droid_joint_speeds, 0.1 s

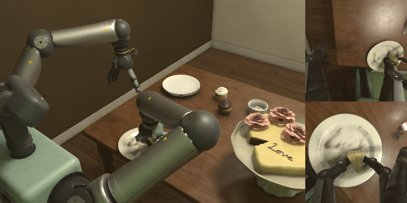R joints -49 147 62 121 -50 9 -146, 519 -55 55, 30 30 -91, 82 -57 8, 23, tips 0 -21 145, 23 98 133, 0 20 147, -23 99 133. L joints 138 6 -139 64 -80 60 -139, 612 163 195, 0 0 -100, 0 -100 0, 126, tips 0 76 145, 23 -74 147, 0 -74 147, -23 -74 147. Torso joints 466. Camera -185 -699 891, 62 55 -56, 64 -77 -4

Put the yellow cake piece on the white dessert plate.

[-0.13, 0.00, -0.04, 0.00, 0.04, -0.14, -0.04, 0.83, 0.000, 0.000, 0.000, 0.000, 0.000, 0.000, 0.000, 0.000, 0.000, 0.000, 0.000, 0.000, 0.01, 0.01, 0.00, 0.01, 0.00, 0.00, 0.00, 0.00, 0.000, 0.000, 0.000, 0.000, 0.000, 0.000, 0.000, 0.000, 0.000, 0.000, 0.000, 0.000, -0.002]
